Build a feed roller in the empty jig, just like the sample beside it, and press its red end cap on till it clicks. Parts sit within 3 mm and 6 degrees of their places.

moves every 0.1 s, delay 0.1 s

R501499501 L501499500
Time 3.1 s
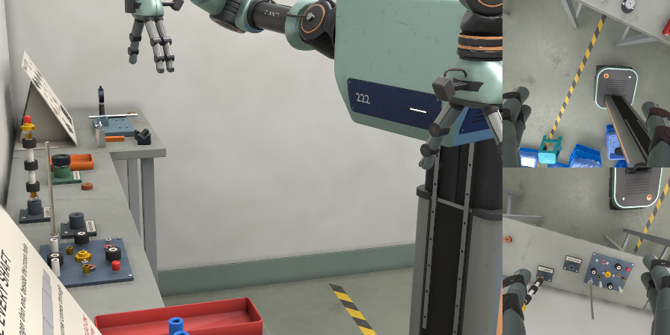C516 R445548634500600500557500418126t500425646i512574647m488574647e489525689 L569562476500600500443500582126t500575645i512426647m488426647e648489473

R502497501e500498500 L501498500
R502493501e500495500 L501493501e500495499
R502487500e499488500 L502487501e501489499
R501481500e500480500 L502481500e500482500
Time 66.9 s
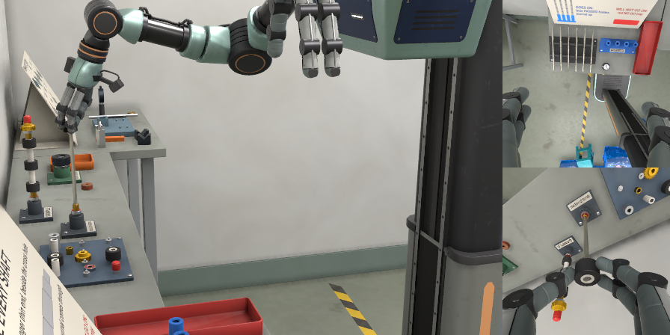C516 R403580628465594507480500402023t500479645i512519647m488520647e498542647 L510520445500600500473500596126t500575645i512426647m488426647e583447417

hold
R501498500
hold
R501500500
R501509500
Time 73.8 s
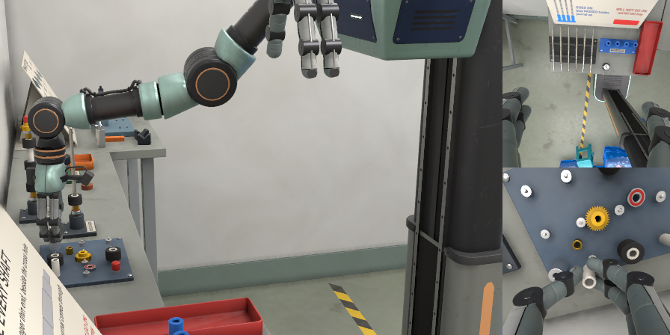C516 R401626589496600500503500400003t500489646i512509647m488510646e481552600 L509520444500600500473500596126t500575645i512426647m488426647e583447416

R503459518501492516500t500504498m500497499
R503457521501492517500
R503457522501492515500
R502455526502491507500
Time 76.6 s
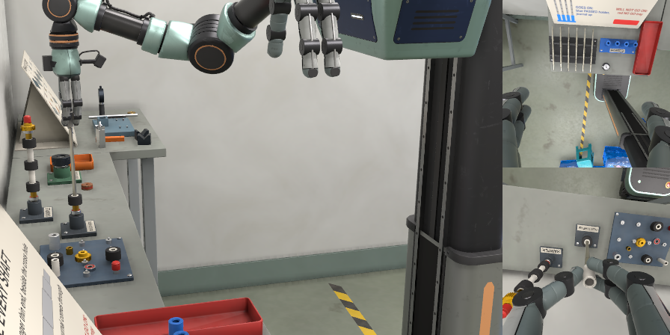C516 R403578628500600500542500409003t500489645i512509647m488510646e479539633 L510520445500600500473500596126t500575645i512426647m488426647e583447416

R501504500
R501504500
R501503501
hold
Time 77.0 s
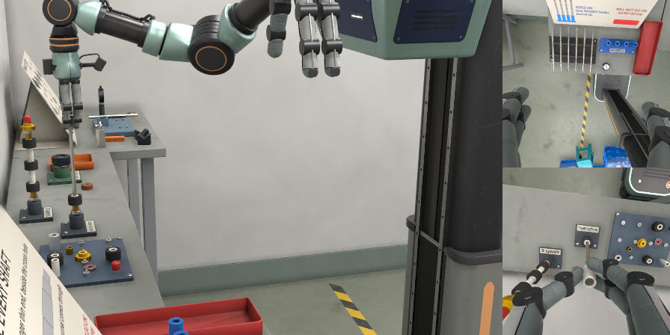C516 R402580628500600500542500409003t500489645i512509647m488510646e480540632 L510520445500600500473500596126t500575645i512426647m488426647e583447416

hold
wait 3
R502498500
hold
hold
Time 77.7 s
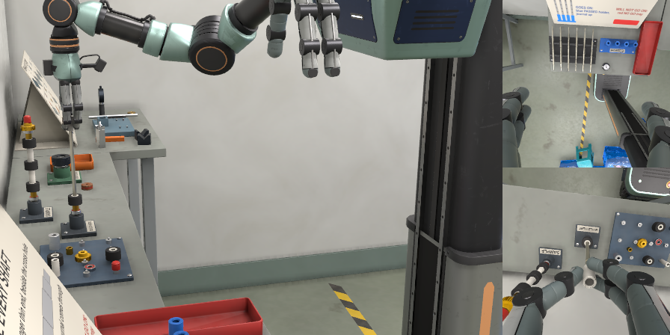C516 R403580629500600500542500409003t500489645i512509647m488510646e480540633 L510520445500600500473500596126t500575645i512426647m488426647e583447416

R502501500
R501509500
R501517500499500501500
R502520501497500505500
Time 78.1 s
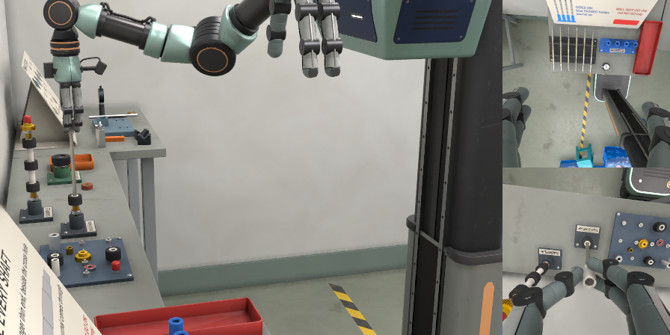C516 R403582629500600500542500409003t500489645i512509647m488510646e480540632 L510520445500600500473500596126t500575645i512426647m488426647e583447416

R502519501495500511500
R503519502493500515500
R504520502492500517500
R504520501492500517500
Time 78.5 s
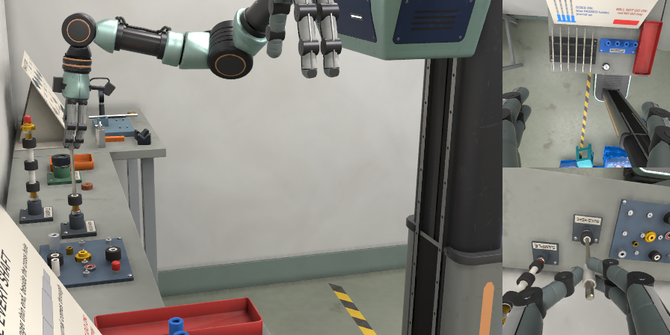C516 R403591629485599493542500409003t500489645i512509647m488510646e489543639 L510520444500600500473500596126t500575645i512426647m488426647e583447416

R503522500492500517500
R502524500493500514500
R501527500495500509500
R501532500497500505500t500503499
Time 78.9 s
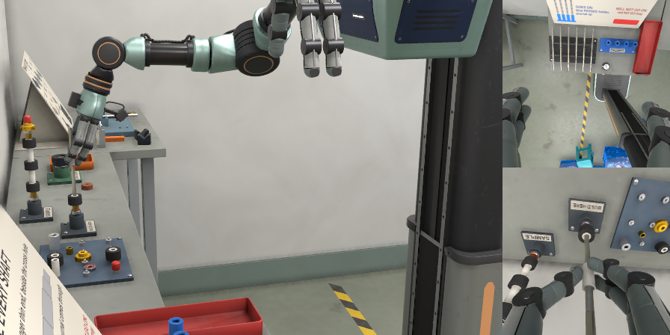C516 R403600629464592484541500409005t500488646i512509647m488511647e502543648 L510520445500600500473500596126t500575645i512426647m488426647e583447417

R501535500
R501530500
R501522499t500503499i500497499m500497499
R501511500t500501500i500499500m500499500
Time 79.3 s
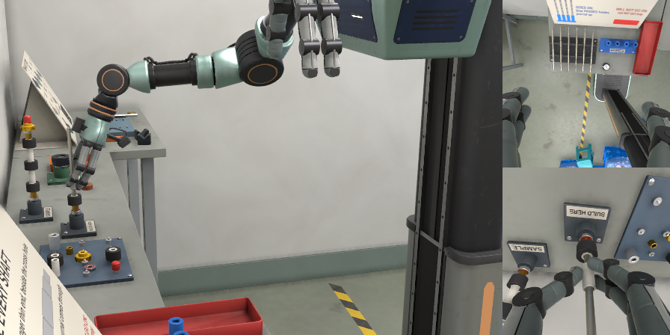C516 R403613629462591482541500409005t500488646i512509647m488511647e504548644 L510520444500600500473500596126t500575645i512426647m488426647e583447417

R501505500t500499500i500501500m500501500
Rt500498500i500502500m500502500
Rt500497500i500504500m500504500
Rt500496500i500506501m500505500
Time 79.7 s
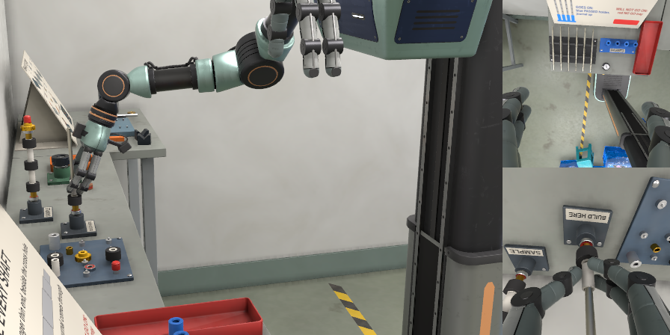C516 R403616629462591482542500409008t500486646i512510647m488513647e504549643 L510520444500600500473500596126t500575645i512426647m488426647e583447417

Rt500494500i500510501m500505500
Rt500496500i500511501
Ri500510500
hold
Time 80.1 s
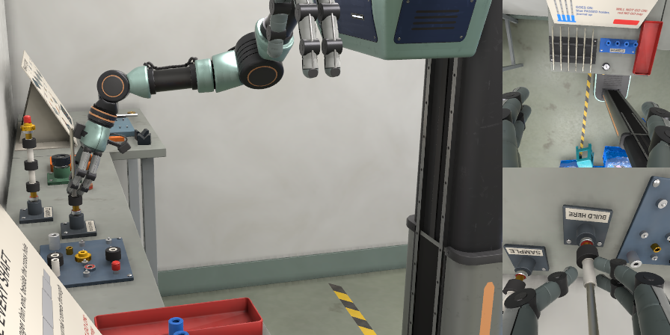C516 R403616629462591482542500409020t500481646i512518647m488518647e504549643 L510520444500600500473500596126t500575645i512426647m488426647e583447417

R508497504i500499500
R517495507t500498500i500498500m500501500
R525496499500501501500t500494500i500502500m500506500
R529499484500502501500
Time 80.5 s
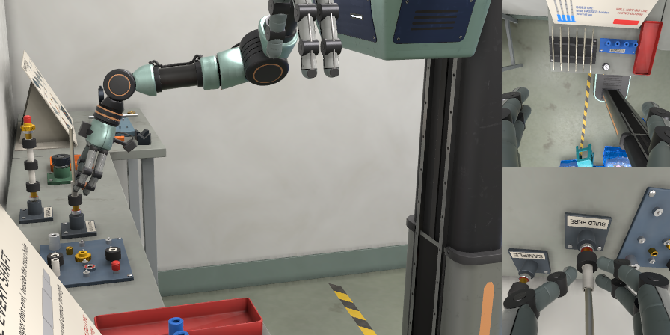C516 R407615630462591483541500409022t500480646i512520647m488519647e507548646 L510520444500600500473500596126t500575645i512426647m488426647e583447417

R528504468500504501500
R524508457500505501500
R522510451500505501500
R521509449501505500500
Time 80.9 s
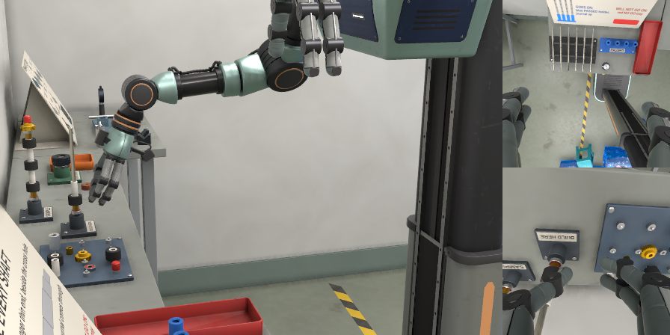C516 R418617616459590485536501407031t500475646i512523647m488524647e516551646 L510520445500600500473500596126t500575645i512426647m488426647e583447417

R521509451501505499500
R521509451500505498500
R521510453500504497500
R519511455500504497500
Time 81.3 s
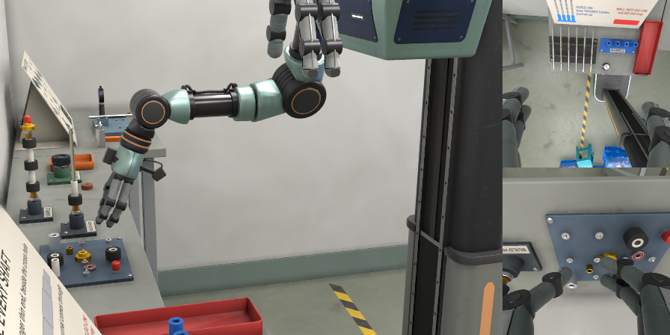C516 R426622596460591489529501404032t500475646i512524647m488524647e524562629 L510520444500600500473500596126t500575645i512426647m488426647e583446417

R515511465
R511510475
R507507487
hold
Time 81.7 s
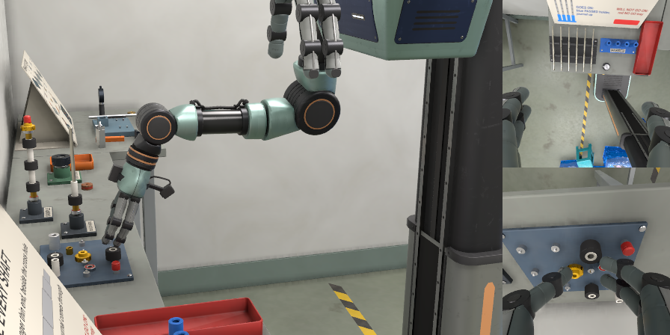C516 R431626582462592490526501404032t500475646i512524647m488524647e529568611 L510520444500600500473500596126t500575645i512426647m488426647e583446417

R501500501
hold
hold
hold
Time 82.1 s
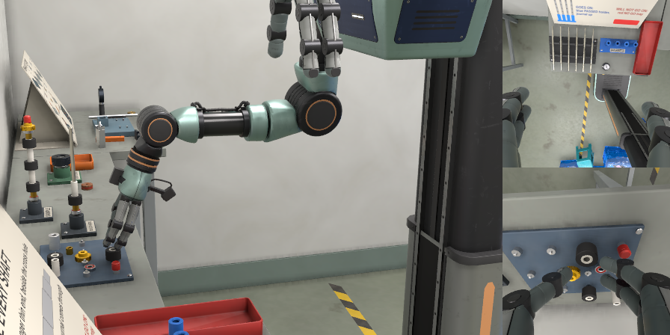C516 R431627582462592490527501404032t500475646i512524647m488524647e530568610 L510520444500600500473500596126t500575645i512426647m488426647e583447417

hold
R500500501
hold
hold
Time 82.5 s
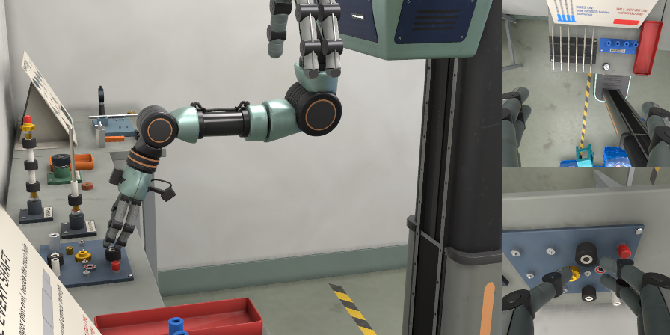C516 R431627582462592490527501404032t500475646i512524647m488524647e530568610 L510520444500600500473500596126t500575645i512426647m488426647e583447417

hold
R502506502500500499500
R502513502
R502516502
R502514501499501500500t500506500i500495500m500495500
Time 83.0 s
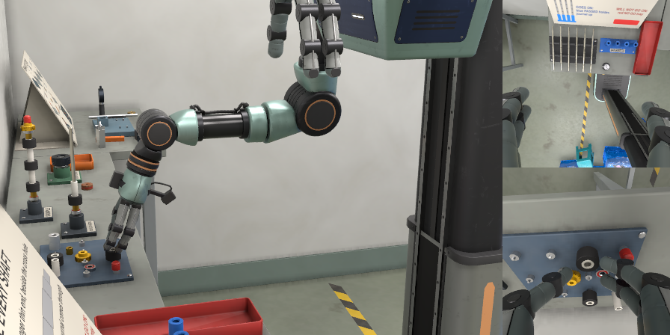C516 R432630582463592490527500404032t500475646i512524647m488524647e530568610 L510520444500600500473500596126t500575645i512426647m488426647e583447417

R502509501m500494500
R501504501t500506500i500495500m500494500
Rt500502499i500499499m500498499
Rt500505498i500497499m500497499
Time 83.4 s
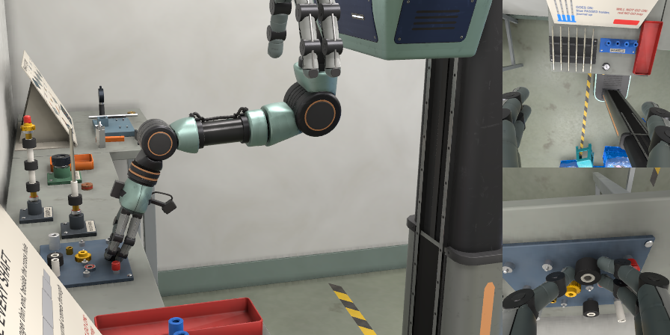C516 R432634582462592490526500403024t500479646i512521647m488520647e530568609 L510520444500600500473500596126t500575645i512426647m488426647e583447417

Rt500508497i500494498m500494498
Rt500510496i500493498m500493497
R501498501t500509497m500493498
R501491501t500507498i500494499m500494499
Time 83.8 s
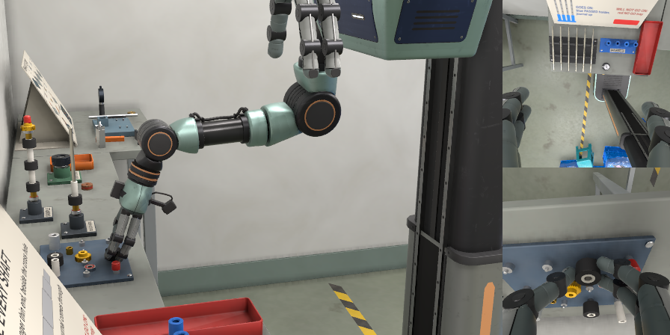C516 R432634582463592490526500403022t500480645i512520646m488520647e529568609 L510520444500600500473500596126t500575645i512426647m488426647e583447417

R499482503t500506498i500495499m500495499
R495473508500502500500i500496499
R492466514500505500500t500505499
R488461520500507499500m500496499
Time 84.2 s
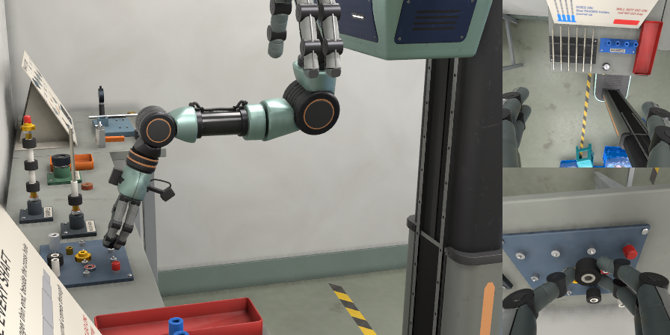C516 R431626584462592490524500403023t500480645i512520647m488520647e529568612 L510520444500600500473500596126t500575645i512426647m488426647e583447417

R486457524500508499500
R484455526500508499500
R484456526500508499500t500505498i500497499
R483457529500508499500
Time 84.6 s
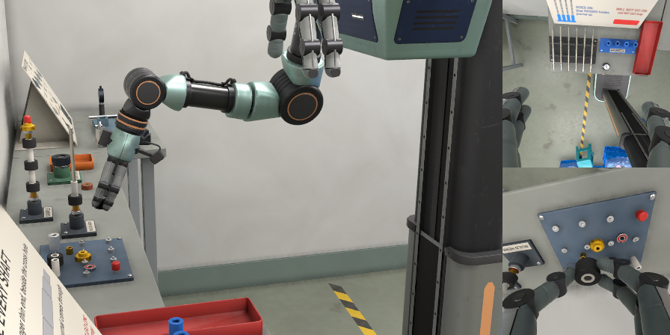C516 R425608594463593495513500401023t500480646i512520647m488520647e522564622 L510520444500600500473500596126t500575645i512426647m488426647e583447417

R482459531500508499500
R480459533500508499500
R480461533500509499500
R480463533500509499500
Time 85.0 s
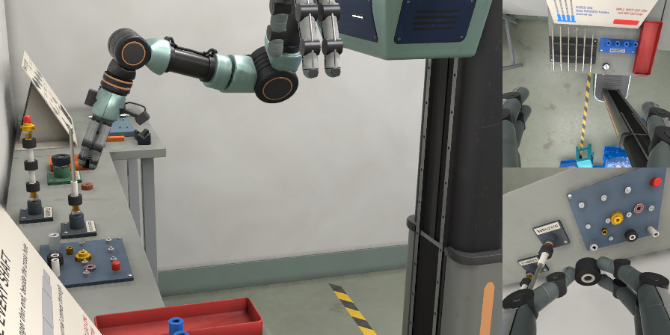C516 R417591607464593499501499400023t500480646i512520647m488520647e511555637 L510520444500600500473500596126t500575645i512426647m488426647e583447417

R480464533501508500500t500504499
R479471535501508500500
R478479535500507499500
R483490529500506499500
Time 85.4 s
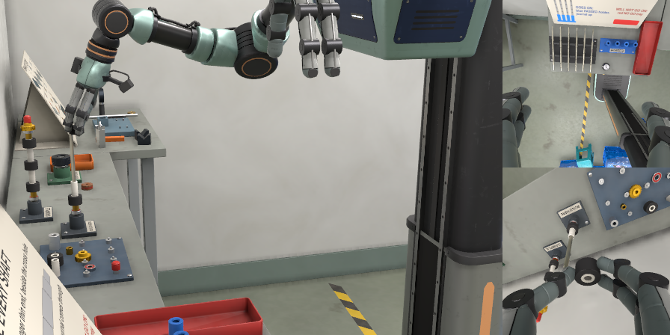C516 R408578621465594504489500401023t500480646i512520647m488520647e501544647 L510520444500600500473500596126t500575645i512426647m488426647e583447417

R488498521
R494501511
R499500504500501501500
hold
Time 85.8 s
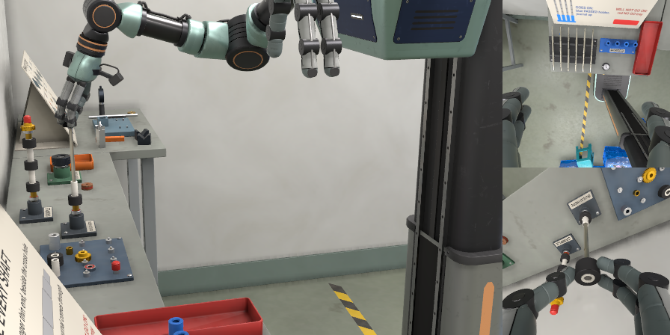C516 R403578628466594505485500401023t500480646i512520647m488520647e497540649 L510520445500600500473500596126t500575645i512426647m488426647e583447417

hold
hold
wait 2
R502500499
R502502499
